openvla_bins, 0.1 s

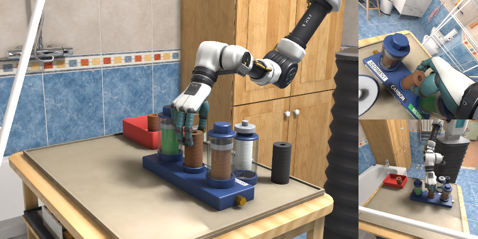R 36 47 1068, 0 97 25, -60 20 -78, 37, tips 15 20 124, 23 72 125, 6 73 125, -10 41 65, -21 40 58. Base. Camera 1244, 0 -97 -25

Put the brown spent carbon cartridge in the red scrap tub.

128 122 126 128 128 128 54 128 128 128 128 128 128 128 128 128 128 128 127 128 128 128 128 128 128
